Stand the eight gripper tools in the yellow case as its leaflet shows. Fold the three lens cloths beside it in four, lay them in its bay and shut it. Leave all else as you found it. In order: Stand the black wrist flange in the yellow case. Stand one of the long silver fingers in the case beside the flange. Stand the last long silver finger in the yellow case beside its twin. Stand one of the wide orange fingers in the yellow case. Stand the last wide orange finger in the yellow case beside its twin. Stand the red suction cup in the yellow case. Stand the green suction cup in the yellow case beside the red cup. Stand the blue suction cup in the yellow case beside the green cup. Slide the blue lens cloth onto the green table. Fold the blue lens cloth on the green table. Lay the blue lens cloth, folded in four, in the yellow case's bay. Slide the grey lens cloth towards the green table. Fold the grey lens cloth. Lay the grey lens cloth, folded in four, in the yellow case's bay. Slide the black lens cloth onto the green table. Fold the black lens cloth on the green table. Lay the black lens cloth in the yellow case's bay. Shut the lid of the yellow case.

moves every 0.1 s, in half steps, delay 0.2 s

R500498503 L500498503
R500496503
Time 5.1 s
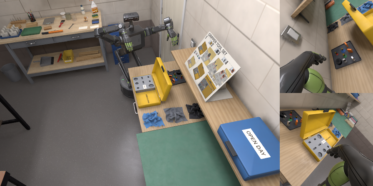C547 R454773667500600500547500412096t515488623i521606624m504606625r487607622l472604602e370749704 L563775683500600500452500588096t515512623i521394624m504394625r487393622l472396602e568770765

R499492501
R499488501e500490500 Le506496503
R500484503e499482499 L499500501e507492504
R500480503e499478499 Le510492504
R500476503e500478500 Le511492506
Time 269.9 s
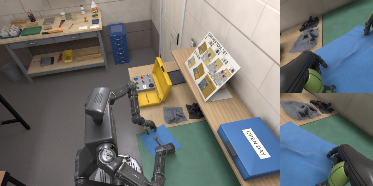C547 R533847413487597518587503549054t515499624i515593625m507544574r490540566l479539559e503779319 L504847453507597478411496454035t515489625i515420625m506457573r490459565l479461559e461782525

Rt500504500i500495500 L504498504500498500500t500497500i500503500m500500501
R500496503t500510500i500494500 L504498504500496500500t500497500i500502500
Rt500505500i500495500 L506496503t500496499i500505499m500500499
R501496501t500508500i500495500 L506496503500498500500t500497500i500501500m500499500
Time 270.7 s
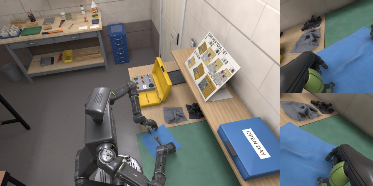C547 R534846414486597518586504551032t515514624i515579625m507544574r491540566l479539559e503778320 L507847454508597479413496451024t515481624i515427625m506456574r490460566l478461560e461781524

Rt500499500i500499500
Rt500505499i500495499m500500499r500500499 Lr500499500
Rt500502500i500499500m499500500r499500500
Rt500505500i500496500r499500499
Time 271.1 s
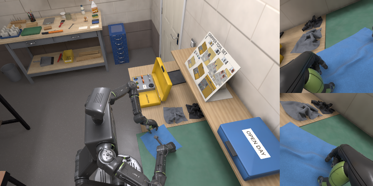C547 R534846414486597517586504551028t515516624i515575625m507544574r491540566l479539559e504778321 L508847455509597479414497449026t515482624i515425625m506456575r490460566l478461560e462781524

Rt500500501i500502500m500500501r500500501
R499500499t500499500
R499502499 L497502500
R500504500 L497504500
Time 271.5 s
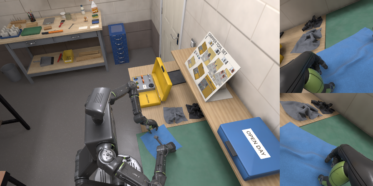C547 R534846414486597518586504551024t515519625i515574625m506544574r490540566l479539559e504778321 L508847455509597479414497449026t515482624i515425625m506456575r490460566l478461560e462781524

R499504501 L497504500
R499506501 L499506499
R497508500 L499508499
R497508500 L497508500
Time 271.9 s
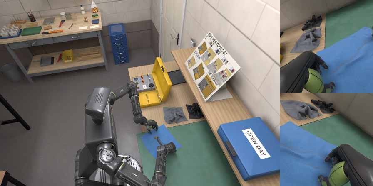C547 R534848414486597517586504551026t515518624i515575625m506544574r490540567l479539559e503779321 L508848455509597479414497450026t515482624i515425625m506456575r490460566l478461560e462782524

R500506500 L497506500
hold
R499504499i499501501 L497504500
hold
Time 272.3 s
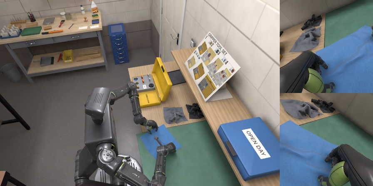C547 R534849414486597518586503551025t515518624i515574625m506544574r490540567l479539559e503779321 L508849455509597479414497449026t515482624i515425625m506456575r490460566l478461560e461782524

Ri499502501
hold
Ri500503501 Li499500500
Rt500501500i500500501 Lt500499500
R499506499t500506499i500495499m500500499r500500499 Lt500493499i500505499m500500499r500500499
R500506500t501511499i501489498m500500497r500500497l500500498 L500504500t501488498i501511498m500500497r500500497l501500497
R501506501t501515497i502485496 L501502501t501486497i502514497
R500504500t501512497m500500497r500500497l501500497 L501502501t500489498i501512498m500500497r500500497
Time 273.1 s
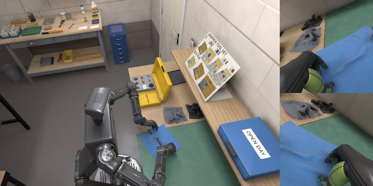C547 R535849414486597518586503551020t515522624i515570625m506544574r490540566l479539559e503780321 L508849455510597479414498449021t515478624i515427625m506456574r490459565l478461559e461783524

R500500500t500508498i500493498m500500497r500500497 L501500501t500493499i501508499m500500497r500500497l501500498
R501498501i500497500m500500497r500500497l501501498 L501498501t500499501i500501501m500500497r500500497l501500498
R503498503t500503500i500497500m500500497r500500497l500500498 L503498503t499503502i499497502m500500497r500500497l500500498
R503498503t500503500i500497500m500500497r500500497l500500498 L503498503499500501500t499502501i499498501m500500497r500500497l500500498
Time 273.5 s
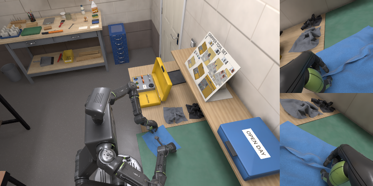C547 R535850415486597518586504551000t516536621i517556622m506544569r490540562l479539556e504780322 L508850455509597479414497450001t516465622i517441623m506456570r490460561l479461556e461783524

R503498503499500501500m500500497l500500498 L501500504t500499500i500501500m500500497r500499498l500499498
R503498503t500503500i500497500m500500497r500501497l500501498 L500500503t500497500i500503500m500499498
R501498501i500498500m500500497 L501500501t500495499i500503499m500499498r499499499l500499499
R501498501t500504500i500497500m500501498l500501499 L501500501t500494499i500505499m500499498r499499498l500499499
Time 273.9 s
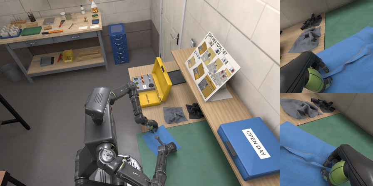C547 R536850415485597517586505551000t516538621i517554622m507544565r491540559l479540553e504779323 L509850456508597478414496450003t516466623i517441623m506456566r491459558l479460553e461782525

R503498500t500505499i501496499r499501499l500501499 L501500501t500493498i500506498
R503500500t500506499i501495499 L503498503t500496499i500503499m500500499r500499499l500499499
R503500503t500507498i501494498r499502499l500501499 L504498501t500502501i500498501r500499499
Ri501493498 L504498501500500503500r500499500
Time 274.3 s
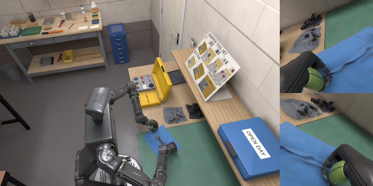C547 R537849416485597517586505551000t516539622i517553623m507545563r490541557l478541551e505779324 L510850456508597478414496450000t516460622i517445623m506455564r490458557l478459552e461782525

R501500501499500501500t500508497 Li500499501m500500501l500500501
R504500501i501492497 L501498501t499500500r500500501
L503500503t500499500i500501500l501501501
R501500501e504494504 L503500503m500500501
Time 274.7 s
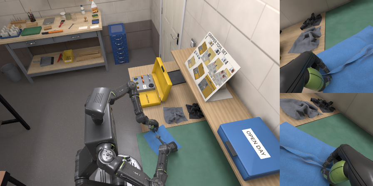C547 R538849416484597516586505551000t516539623i517553623m507545563r490543556l478542551e505779325 L511850457507597478414494450000t516462623i517444623m507455564r490457557l478458552e461781525

R503500503 L503498503i500501500
L504498501t500497500i500502500l500500499
Lt500499500i500501500m500500499r500499499
hold
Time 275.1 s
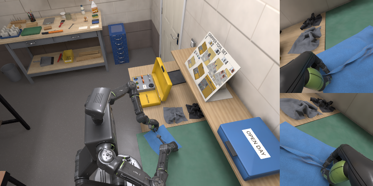C547 R539849417484597516586505551000t516539622i517552623m507545563r490543556l478542551e506778326 L512850457507597478414494450000t516461623i517445623m507455565r490458558l479459553e461781525

Lt500498500i500501500m500500501
Lm500500501r500501501l500500501
L497500500
Lt500496499i500504499
Lt500494498i501506498m500500499r500499499l501500499
R500496500 L499496499t500493497i501508497e504492501
R500492500 L499492499t501491497i502509497m500500498r500499498l500499499
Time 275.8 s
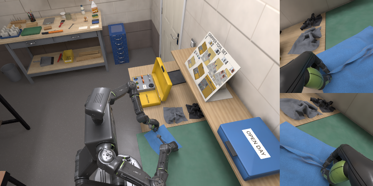C547 R539849417484597516586505551000t516539622i517552623m507545563r490543556l478542551e506778325 L512850457507597478414494450000t516460623i516445624m507456565r490458558l478459553e461781525

R499484501 L499486499t500492497i501507497
R497478500 L497480500t500497499i500503499
R499474499 L497474500m500500501r500500501
R499472499 L499472499r500501501l501501501
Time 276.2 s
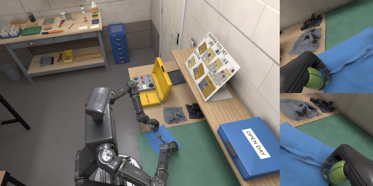C547 R539847417484597516586506551000t516539622i517552623m507545563r490543556l478542551e506777325 L512848457507597478414494450000t516460623i517446624m507455563r490457556l478458551e461779525

R499470496 L499470496m500500502
R499470493 L499472493
R500472492 L500472492r500500501
R500474489501500499500 L500472489500500497500
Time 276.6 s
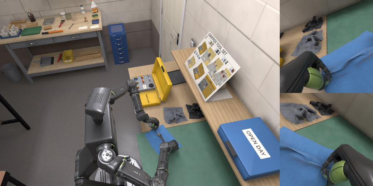C547 R539842416484597516586505551000t516539622i517552623m507545563r490543556l478542551e506774323 L512842457507597478414495450000t516461623i516446624m507456564r490458557l479459552e462777526

R500474489 L500474486e514486492
R500472489501500499500 L500474486501500499500
R500472489501500499500 L502474487501500499500
R499474487501500499500 L502474487501500499500
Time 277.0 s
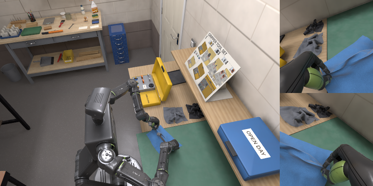C547 R540836414485597517586504551000t516539622i517552623m507545563r490543556l478542551e505771320 L512837454508597478414496450000t516461623i516446624m507456565r490458558l479459552e465774524

R499474487 L500472486
R500474489500500497500 L499472487501500496500
R500474489e496484487 L500474489
R500474489501500499500e496480487 L500474489
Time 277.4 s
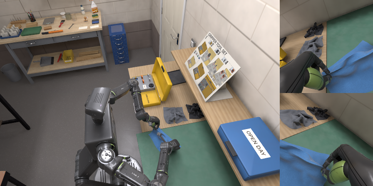C547 R540831411486597518586503550000t516539622i517552623m507545563r490543556l478542551e504768317 L513831452509597479414497449000t516461623i516446624m507456565r490458558l479459552e467773523

R500474489501500499500 L500474486501502499500
R500474489 L500474489
R499476490501500499500 L499478490501500499500
R499480493 L500480492
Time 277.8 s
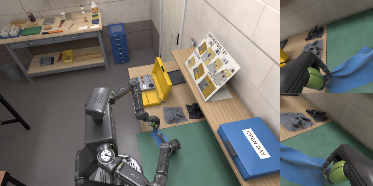C547 R540826409488597519586501551000t516539622i517552623m507545563r490543556l478542551e503765315 L513826449511597480413499450000t516461623i516446624m507456565r490458558l479459552e470771521

R500486494 L500486494
R499490496 L499490496
hold
R497496500
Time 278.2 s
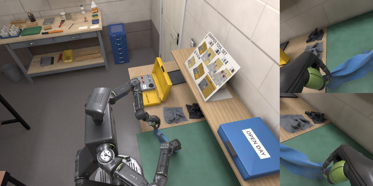C547 R541822407488597519586501551000t516539622i517552623m507545563r490543556l478542551e502764313 L514822447511597480413500450000t516461623i516446624m507456565r490458558l479459552e471770519

hold
R499496501500500497500
hold
R497498500500500500500
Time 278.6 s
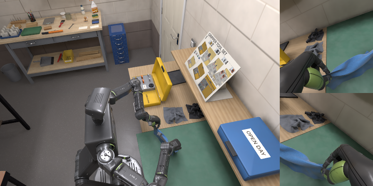C547 R541822407488597519586500551000t516539622i517552623m507545563r490543556l478542551e502764313 L514822447511597480413500450000t516461623i516446624m507456565r490458558l479459552e471770519

hold
hold
hold
hold
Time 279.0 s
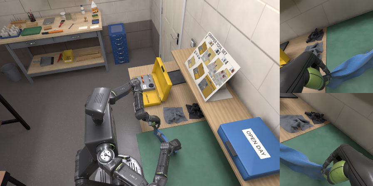C547 R541822407489597519586500551000t516539622i517552623m507545563r490543556l478542551e502764313 L514822447511597480413500450000t516461623i516446624m507456565r490458558l479459552e471770519

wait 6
R503498503 L503498503
R507498504 L507496504
R511498509 L511496509e497490506
R515496510 L515496510
R518496513 L518496513
R522496514 L522496514
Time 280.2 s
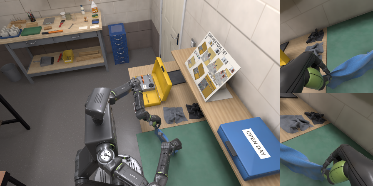C547 R543822408488597519586500551000t516539622i517552623m507545563r490543556l478542551e503764315 L516822448511597480413500450000t516461623i516446624m507456565r490458558l479459552e471768520

R524496516 L524496516
R524496516 L524496516
R522496514 L524496516
R525494514 L525494514500500497500
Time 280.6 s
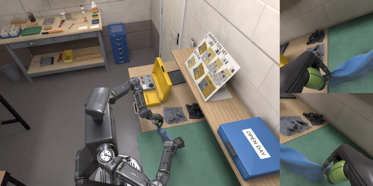C547 R548821412488597519586500551000t516539622i517552623m507545563r490543556l478542551e506764319 L521822452511597480413500450000t516461623i516446624m507456565r490458558l479459552e470768522

R525494514 L524494516
R524496516 L524496516
R521496513 L521498513e500488503
R515496510 L515496510e503490497
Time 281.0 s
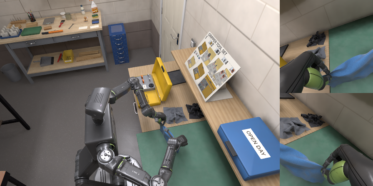C547 R554821415488597519586500551000t516539622i517552623m507545563r490543556l478542551e508764324 L527821455512597480413500450000t516461623i516446624m507456565r490458558l479459552e469767523

R510496507 L510496507
R507496504 L506496503
R503498503 L503498503
hold
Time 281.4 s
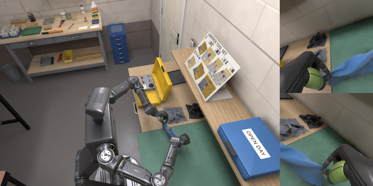C547 R558820417488597519586500551000t516539622i517552623m507545563r490543556l478542551e509764327 L531821457512597480413500450000t516461623i516446624m507456565r490458558l479459552e469766523

hold
hold
hold
hold
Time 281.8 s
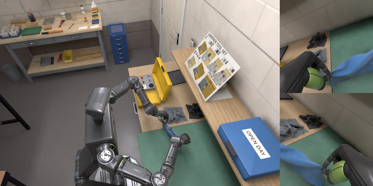C547 R558820417489597519586500551000t516539622i517552623m507545563r490543556l478542551e509764327 L531821457512597480413501450000t516461623i516446624m507456565r490458558l479459552e468766523

R497498497
hold
hold
R497498500
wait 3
R496500499e501494501 L494500497
R492504497 L493502496
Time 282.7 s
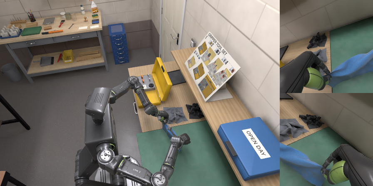C547 R558821417489597519586500551000t516539622i517552623m507545563r490543556l478542551e509764326 L531821457512597480413501450000t516461623i516446624m507456565r490458558l479459552e468766523

R489506494 L489508494
R486510491 L486510491
R483514491 L485514490
R482516490 L482516490
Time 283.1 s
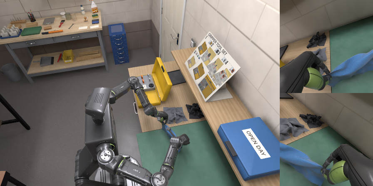C547 R556822416489597519586500551000t516539622i517552623m507545563r490543556l478542551e508764325 L529823456512597480413501450000t516461623i516446624m507456565r490458558l479459552e469767523

R482516490 L479518490
R480514491 L479516490
R479516490 L482516490
R480516488 L482516490
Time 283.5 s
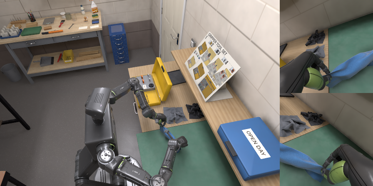C547 R552826414489597519586500551000t516539622i517552623m507545563r490543556l478542551e507766322 L526827454512597480413501450000t516461623i516446624m507456565r490458558l479459552e469770522

R480516488 L482516490
R479516490 L480518488
R479516490 L479518490i500503499
R482516490 L479516490e504506493
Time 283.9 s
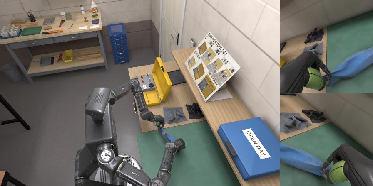C547 R548830411489597519586500551000t516539622i517552623m507545563r490543556l478542551e505768319 L522831452512597480413501450000t516461623i516446624m507456565r490458558l479459552e469773521

R480516491 L480516488
R479516490 L482516490
R480516488 L480516491
R482516490 L482516490
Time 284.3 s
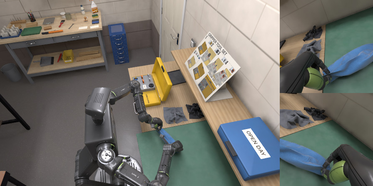C547 R545834409489597519586500551000t516539622i517552623m507545563r490543556l478542551e503770317 L518835449512597480413501450000t516460623i516446624m507456565r490458558l479459552e470775520

R480518491 L480518488
R479516490 L479518490
R480516488 L479516490
R479516490 L479514490
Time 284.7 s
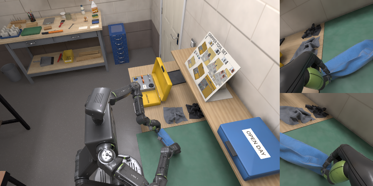C547 R541838407489597519586500551000t516539622i517552623m507545563r490543556l478542551e501773314 L514839447512597480413501450000t516460623i516446624m507456565r490458558l479459552e470779518

R479514490 L480514488
R480514488e493500490 L480516488
R479514490 L479514490
R479512490 L479514490
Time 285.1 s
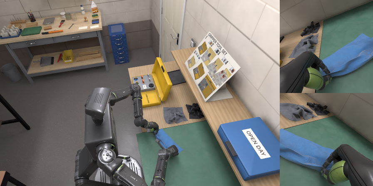C547 R537842404489597519586500551000t516539622i517552623m507545563r490543556l478542551e499774312 L510842445512597480413501450000t516460623i516446624m507456565r490458558l479459552e470782516

R479514490 L479514490e504510490
R479514490 L479514490
R480512491 L482512490
R485510493 L485510493
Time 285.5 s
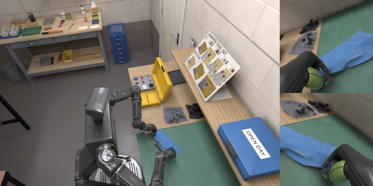C547 R532846402489597519586500551000t516539622i517552623m507545563r490543556l478542551e497776310 L506846442512597480414501450000t516460623i516446624m507456565r490458558l479459552e471785514

R489506494 L487508496
R490502496 L492504497
hold
R497500500 L497500500
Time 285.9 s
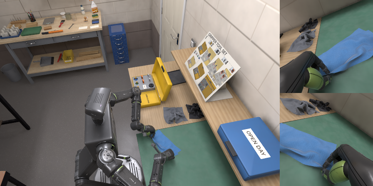C547 R530847401489597519586500551000t516539622i517552623m507545563r490543556l478542551e495777308 L503848441512597480414501450000t516460623i516446624m507456565r490458558l479459552e470787513

hold
hold
hold
hold
R499498501
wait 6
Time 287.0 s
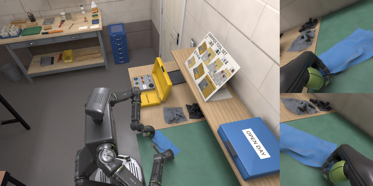C547 R530848401489597519586500551000t516539622i517552623m507545563r490543556l478542551e495777308 L503848441512597480413501450000t516460623i516446624m507456565r490458558l479459552e470788513

R496496501
Rt500504499i501497499m500500502r500500502l500499501
R496498499t499496501i499505501m500500504r500499503l501499503
R496498499t499491502i499511502m500498508r500498508l501498507
Rt499490502i498511502m500499508r500499505l500499504
Ri499507501
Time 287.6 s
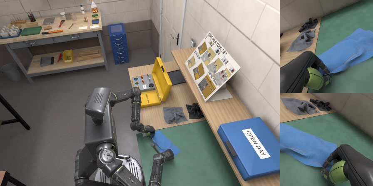C547 R529848400489597519586500551000t516536623i516558624m507544568r490541560l479540554e495777308 L503848441512597480413501450000t516460623i516446624m507456565r490458558l479459552e470788513

Rr500500502l500500502
Rm499500502
Rt500499500i500501500r500500502
Rm500500501r500500502l501500501
hold
